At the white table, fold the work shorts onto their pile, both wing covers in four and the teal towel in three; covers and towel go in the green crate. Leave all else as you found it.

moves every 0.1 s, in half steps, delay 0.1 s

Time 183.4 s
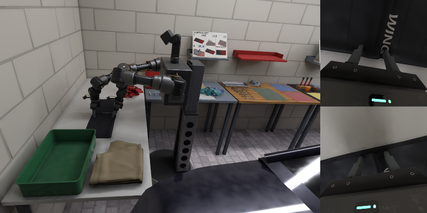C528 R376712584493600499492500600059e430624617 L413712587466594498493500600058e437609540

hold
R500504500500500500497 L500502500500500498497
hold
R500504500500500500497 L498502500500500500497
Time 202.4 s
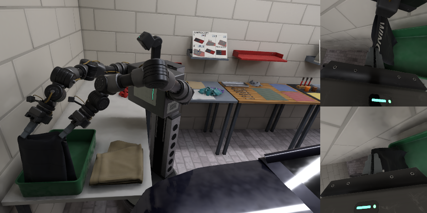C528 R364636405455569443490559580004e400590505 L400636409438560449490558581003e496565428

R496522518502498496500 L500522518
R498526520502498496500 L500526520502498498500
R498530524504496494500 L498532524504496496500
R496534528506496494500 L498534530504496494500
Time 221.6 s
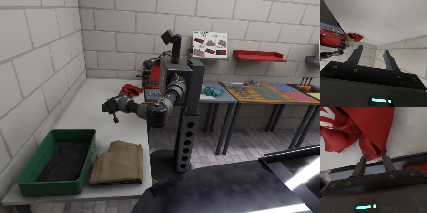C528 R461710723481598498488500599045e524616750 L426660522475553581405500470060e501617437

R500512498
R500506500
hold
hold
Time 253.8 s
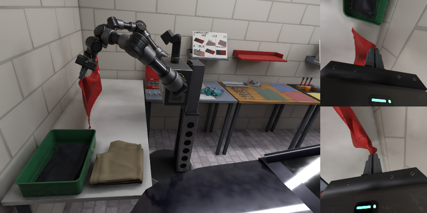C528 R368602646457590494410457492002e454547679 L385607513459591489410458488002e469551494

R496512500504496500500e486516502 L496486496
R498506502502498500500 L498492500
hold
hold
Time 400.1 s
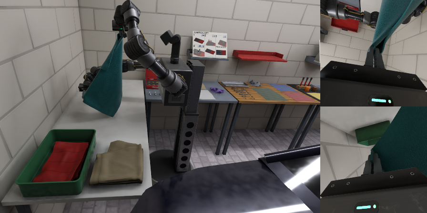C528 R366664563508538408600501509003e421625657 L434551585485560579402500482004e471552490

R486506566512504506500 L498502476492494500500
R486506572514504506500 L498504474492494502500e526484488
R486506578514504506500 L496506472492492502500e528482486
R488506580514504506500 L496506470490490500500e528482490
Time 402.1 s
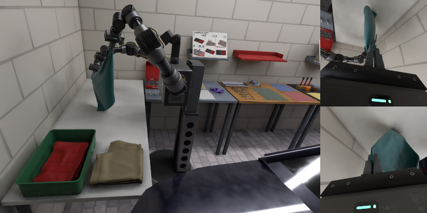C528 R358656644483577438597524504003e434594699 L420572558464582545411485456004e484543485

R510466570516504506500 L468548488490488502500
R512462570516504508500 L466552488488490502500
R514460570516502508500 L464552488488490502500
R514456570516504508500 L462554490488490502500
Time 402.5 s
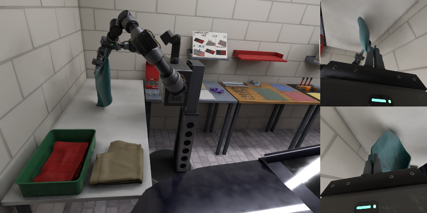C528 R359648659478583448596529505003e440586705 L413583555460585535415480451004e480546487

R516456566518504508500 L460558490488488502500
R518454562520504508500 L458562494486488502500e474510526
R518452560520504508500e530476518 L456564498486488502500e472510532
R520450556518504508500e528482518 L456562506486488502500
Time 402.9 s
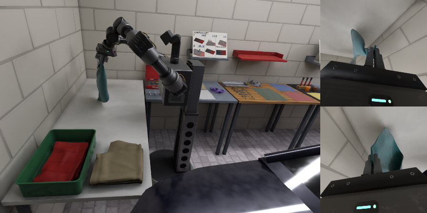C528 R362639673471587460594534506003e447579709 L404595553457587524419475447004e474548491

R520454552518502508500 L456560510488488504500
R518456546516502508500 L458556514490490504500
R518458538514502506500 L462552514490492502500
R516464528512502506500 L468546512492492502500
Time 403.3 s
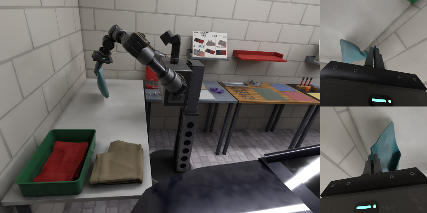C528 R366629684465589472592539509003e453574713 L395608555455588513424469443004e466552499

R514470524510502504500 L474538512492492502500
R512474520508502504500 L478530510494494502500
R510478516508502504500 L482526508494496502500
R508484510 L486520506
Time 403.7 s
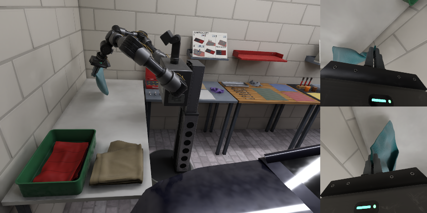C528 R369623690462590479591541510003e457570714 L389617557454589505427466441004e460555507

R506488506504500502500 L490514504498498502500
R504492504
L500500500500498500500
L500498500
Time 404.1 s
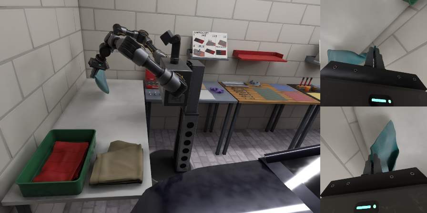C528 R370620692460590482590542511003e458569715 L386620558453588503428464441004e458557510

hold
hold
hold
hold
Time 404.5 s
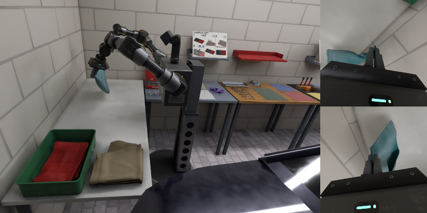C528 R370620692460590482590542511003e458569715 L386620559454589503428464441004e458557510

hold
hold
hold
hold
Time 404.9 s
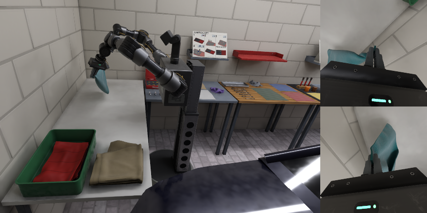C528 R370620692460590482590542511003e458569715 L386620559454589503428464441004e458557510

hold
hold
hold
hold
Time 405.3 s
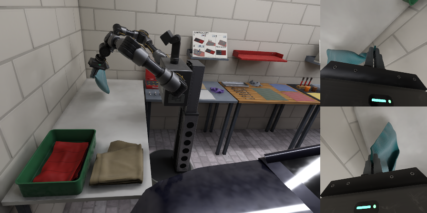C528 R370620692460590482590542511003e458569715 L386620559454589503428464441004e458557510

hold
hold
hold
hold
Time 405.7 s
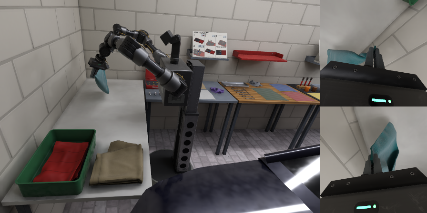C528 R370620692460590482590542511003e458569715 L386620559454589503428464441004e458557510

hold
hold
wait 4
R498500498500500502500
R488500498500500504500 L490500498498500502500
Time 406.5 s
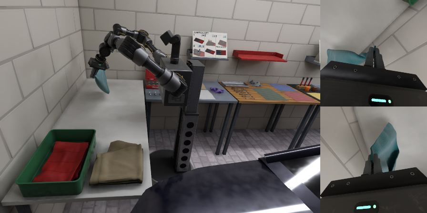C528 R370620692460590482590542511003e458569715 L386620559454589503428464441004e458557510

R478500498498500506500 L476500494498500506500
R462504496498500510500 L462504492498498510500
R448506494498500514500 L450506490498498512500e490510512
R440510494498500518500 L440510490498500512500e486514516
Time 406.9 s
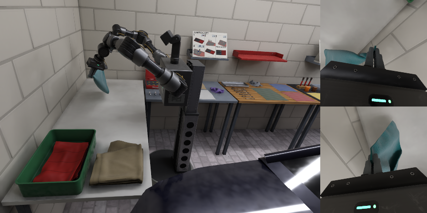C528 R366620691457588481588546511003e456570714 L382621558451587502429461441004e457558511

R438512494498500520500 L434512490498500514500
R440514494498502520500 L434514492496500518500
R442516492498502520500 L436516492496498518500
R448518494498502520500 L442520492498498516500
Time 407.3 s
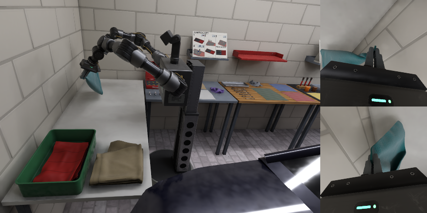C528 R353623689446582480582556510003e452575712 L368623555443582500433454442004e454563514

R456520496498502520500 L450520492498500514500
R468516498498502516500 L462516494498500512500
R482512498498500512500 L476514496500500510500
R500514500 L498514500500500504500
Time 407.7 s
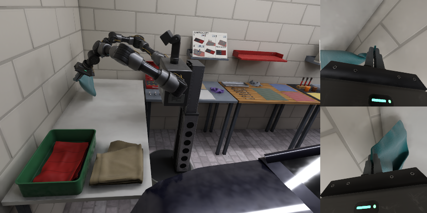C528 R343628688436574480575566508003e449581713 L357627554435576499438447442004e450569516

R516518500500500500500e514504516 L520518500
R532524502500500496500 L538524502500500496500
R544532504500498494500 L552534502500500494500e504494482
R552538506500498494500 L558540506502498492500e506494482
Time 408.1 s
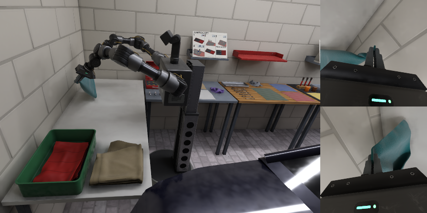C528 R345632688436574479574567507003e451582717 L360632554435576499438446442004e449570513

R558540508500498494500 L562540506502498492500
R560538508500498494500 L564540506502498492500
R562538506 L564540506502498490500
R562538504500500496500 L562542504502498490500
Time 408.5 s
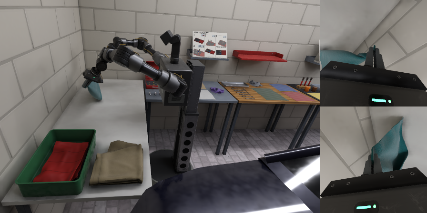C528 R357640690439576479577564509003e458586725 L373640556439579500436451441004e450569509

R560540506500500496500 L562544506500498490500
R556546506500498494500 L560548506502498490500
R554550506500498494500e532522526 L556552506502498490500e494512498
R550552504500500494500e530524524 L552554504502498490500e492514500
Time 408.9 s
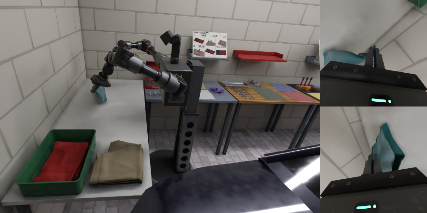C528 R370649691441578479579561509003e466592733 L386650558444583500434456440004e450572506

R550552504500500496500e526536524 L550556504502498490500e490520504
R550556506502500494500e526540522 L550558504502498490500
R548556506e528532520 L550558504502498490500
R548556504500498496500e528528518 L550556504502498490500
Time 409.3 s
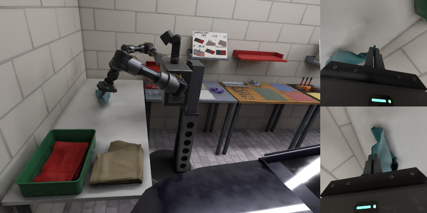C528 R380661693444580480581558509003e472599738 L397662559450587501432461438004e448575506

R548556504500498494500 L550558504502498490500
R548558504 L550560504502498488500
R544558504500500494500 L548560504502498486500
R542558504 L546560504502498486500
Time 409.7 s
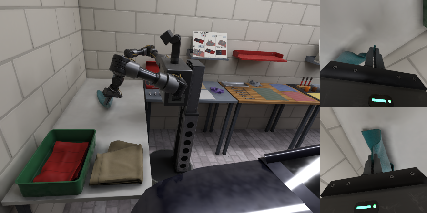C528 R390673694447582480582556510003e478605742 L407674560456590501430467436004e445582507

R542558504500498496500 L544560504502498488500
R542558504500498496500 L546560504502498488500
R544558504500500494500 L548560504504496486500e490536508
R550556506500500494500 L548558504504496486500e490538508
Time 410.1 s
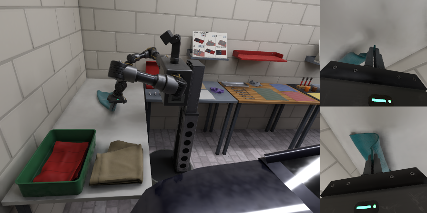C528 R399685695449584479584554511003e483610744 L417687561464593502428474435004e442591508

R554552506500500494500e532528510 L550554504502498486500e490540506
R558546506500502494500 L550548504502498486500e492538506
R562542506502502494500 L550542504502496486500
R564536506502502494500 L550536504502494484500
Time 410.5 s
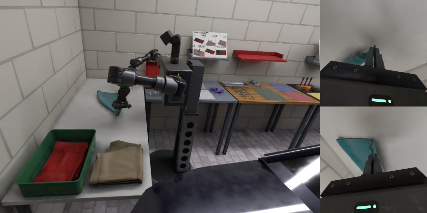C528 R410697696453586480586550510003e489616746 L427699562474596503428483433004e440599509

R568534506500504492500 L550532504502494484500
R572524506500506492500 L548524504504496486500
R574518506500504492500 L548518504502496488500
R576512506500504490500 L548512504502498490500
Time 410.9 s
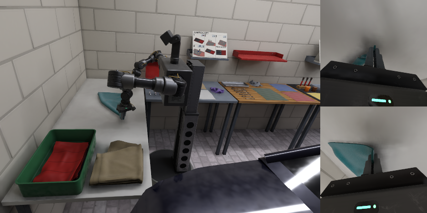C528 R424703698456588482588546508003e499618748 L437705564484599504429491430004e439605510

R576508506500506490500 L548508506502498492500
R574504506500508490500 L548506504500500494500
R574504506500506492500e560512500 L544504504500500494500e496502520
R572504506500506492500e560512498 L542504504500500494500e496500516
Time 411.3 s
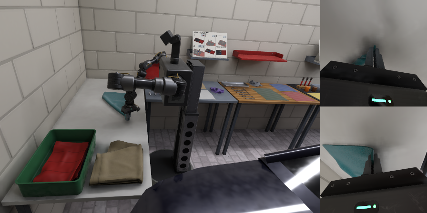C528 R440705700460590484591541504003e511620750 L448708565489599505429496429004e438608512

R566504504500506492500e552508496 L538502504500500494500
R552502502500504492500e540504498 L532500502
R536500502 L522500502502500496500
R520500502500502496500
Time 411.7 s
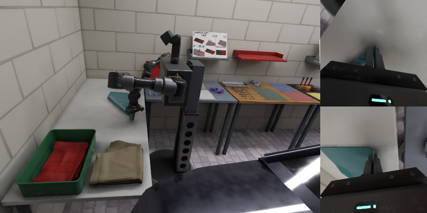C528 R454706701465592486593536501003e523622749 L456708566492600505429498429004e438608515

L504502500
hold
R500500500500500500500
R500500500
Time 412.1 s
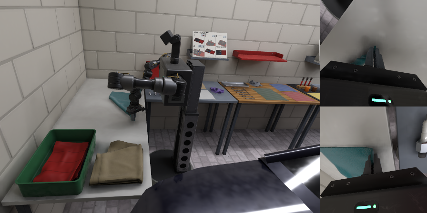C528 R457706701466593486594535500003e525622749 L457708566493600506429500429004e438608515

hold
hold
R494498498
R486496498500498498500
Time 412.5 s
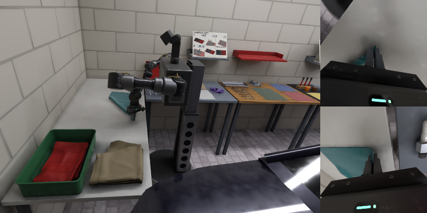C528 R457706701466593486594535500003e525622749 L457708566493600506429500429004e438608515

R476492498500494496500
R466490496502492494500
R454488492502490492500
R444484490504490492500
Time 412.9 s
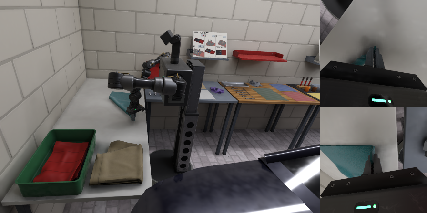C528 R452705700468594485594533504003e518621750 L457708566493600506429499429004e438608515

R438480488504488492500
R436480488504486492500
R438480488504486492500
R440478488504488494500
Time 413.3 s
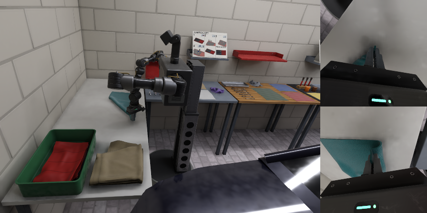C528 R439701698475596485595527513003e499617748 L457708566493600506429499429004e438608515

R440476486504488496500
R440476484506486498500
R440474482506486498500
R442472478506488500500e436474474
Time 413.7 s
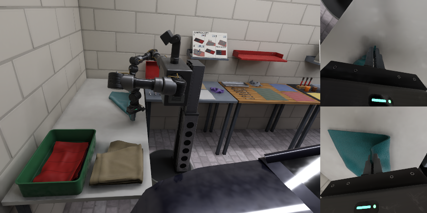C528 R426696695479597486594524523003e484614744 L457708566493600506429499429004e438608515

R442472476506488500500
R444472474508488500500
R444472472508486500500
R444474472506486500500
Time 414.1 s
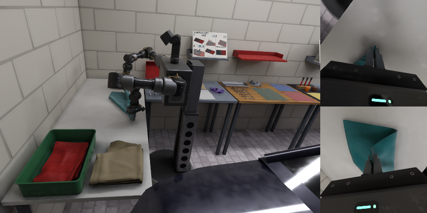C528 R414691690481597489592522532003e470609738 L457708566493600506429499429004e438608515

R444476472506488500500
R444476470506488502500
R444476468506486504500
R444478466504486506500
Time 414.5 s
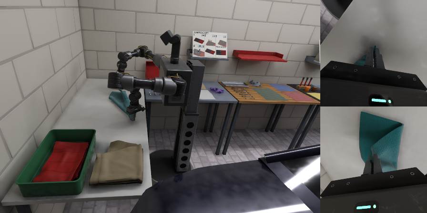C528 R402685683481598491589521541003e458605730 L457708566493600506429499429004e438608515

R446480464504486506500e458478460
R446480462504486506500
R446480460504486506500
R448482458504486506500
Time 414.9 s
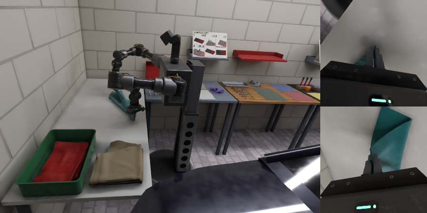C528 R391681676479597492583522551003e449601721 L457708566493600506429499429004e438608515

R454484460504488506500
R462488466504490504500
R470490474504492504500
R478492480502494504500
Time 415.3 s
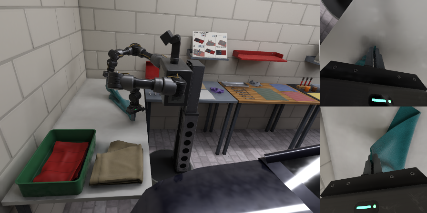C528 R381678667476597493578524559003e442599712 L457708566493600506429499429004e438608515

R486494488500496502500
hold
R500500500500498500500
hold
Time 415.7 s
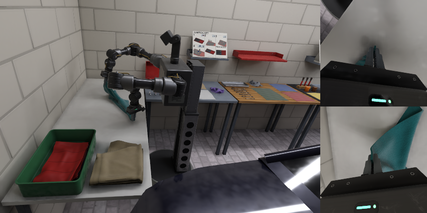C528 R377677664475597493576524561003e439598709 L457708566493600506429499429004e438608515

hold
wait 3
R506490502500502498500 L500492500
R514478506 L500486500
R522464510500504496500 L498478500
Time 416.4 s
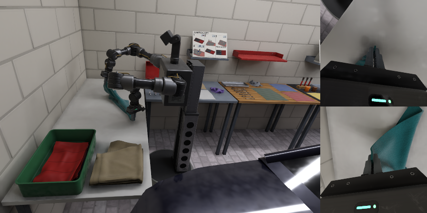C528 R378676665476597493576524561003e440598709 L457708566493600506429500429004e438608515

R528454514500506492500e516464508 L496470500500502500500
R534444520498508490500e524442508 L494458500500504498500
R542440528498510490500e532438512 L492448498500504498500
R548440534498512490500e540446520 L488442498500504500500
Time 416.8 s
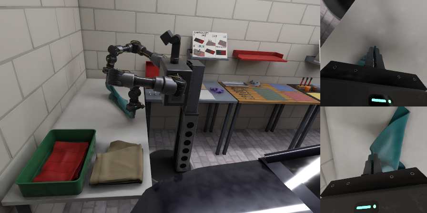C528 R383667668479598493579521557003e443590711 L456701566494600506428500430004e439602514

R552442540496516490500e546452526 L484436498500504504500
R552450544494518492500e550462532 L480434498500504504500
R552454548494518492500e554468534 L476434498500504504500
R550458550494518492500e554478534 L472432498500504504500
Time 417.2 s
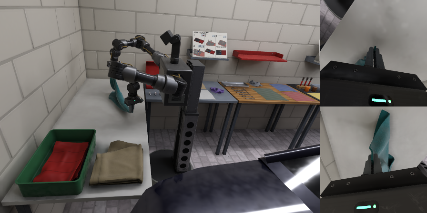C528 R394655676484598492586517548003e453580718 L453688566492599506426498432004e442589511

R546458548494518492500e552480530 L470428496498504504500
R534458542494518494500e542478520 L466424496498504506500
R520460536494518496500e530482512 L464424496500504506500
R506462526496514498500 L464426496500504506500
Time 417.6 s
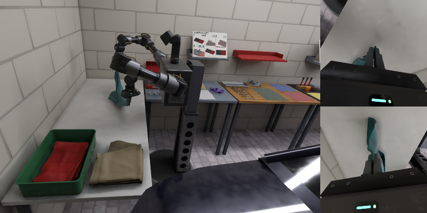C528 R403646686488599489592515535003e464575724 L446673565488599505425495435004e447577507

R498464522496512500500 L462426494498504508500
R494466518496510502500 L460426494498504508500
R496468518494510502500e516486502 L460426496498504508500
R496468514494510504500e520478500 L458426496498502508500
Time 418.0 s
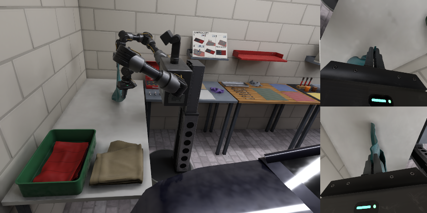C528 R403639691487598487595516526003e468574726 L438657564483598505423491437004e453566503

R496468512496510504500e518482500 L456428494498502510500
R496468510496510504500e512490500 L450430494498504510500
R494470508496510504500e510494502 L446436494498504510500
R486470504496508508500e510494502 L440438492498502512500
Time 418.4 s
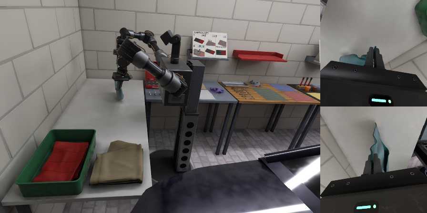C528 R402632694483597484596519519003e471570726 L429641563477597505423485439004e459559502

R476472502496506512500 L436442492498500516500
R460474500496504516500 L432448492498500518500e516478514
R446474496498504516500 L430454492498500518500
R442478496498504514500 L434462492498500516500
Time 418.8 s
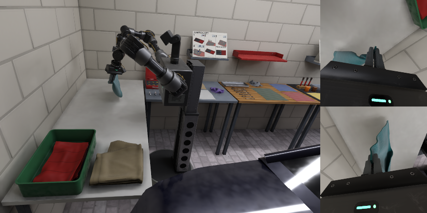C528 R397626695475595482595527514003e472569726 L415629561468595504424477439004e463554504

R446482494498502514500 L442472492498500512500
R458486496500502512500 L454480494498500510500
R472490498500502508500 L470484496498500508500
R488494500 L486490498
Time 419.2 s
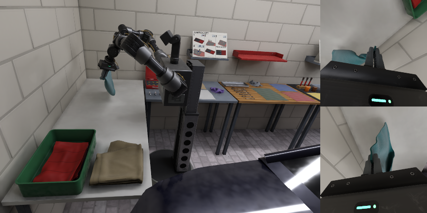C528 R386622693467593482593536512003e468568722 L403623560460592503426470440004e463553506

hold
hold
hold
hold
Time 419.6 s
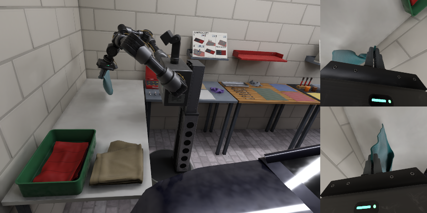C528 R384622693465592482592537511003e467568722 L401622559459591502427468440004e463552507

hold
hold
hold
hold
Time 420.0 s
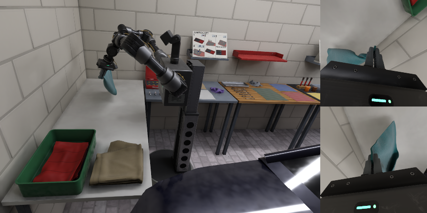C528 R384622693465592482592537511003e467568722 L401622559459591502426468440004e463552507

L500500498
hold
hold
hold
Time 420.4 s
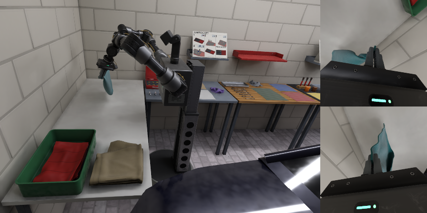C528 R384622693465592482592537511003e467568722 L401622559459591502427468440004e463553507

hold
hold
hold
hold
